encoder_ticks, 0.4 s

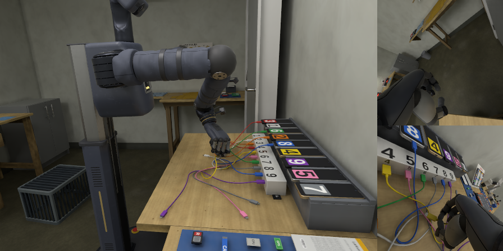R joints 93 10 -125 114 -110 95 -26, 401 -101 50, -12 -10 -99, 66 -75 0, 0, tips 15 40 108, 19 53 110, 7 46 62, -10 43 56, -22 42 51. L joints 111 63 -128 111 -95 106 -29, 389 412 147, -19 -7 -98, 34 -94 0, 7, tips 18 -32 107, 18 -62 108, 7 -44 74, -10 -40 66, -21 -39 59. Torso joints 707. Base. Camera 349 -966 432, -7 96 -28, 100 6 -5
3110,2164,629,3345,794,3125,1749,0,15,40,108,19,53,110,7,46,62,-10,43,56,-22,42,51,3311,2762,587,3313,971,3258,1722,7,18,-32,107,18,-62,108,7,-44,74,-10,-40,66,-21,-39,59,707,0,0,2048

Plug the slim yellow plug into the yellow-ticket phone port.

3041,2121,589,3448,620,3158,1691,0,20,53,98,23,37,98,7,46,61,-11,44,54,-22,42,50,3311,2761,587,3313,972,3258,1722,6,17,-31,107,17,-63,108,7,-44,74,-10,-40,66,-21,-39,58,707,0,0,2048
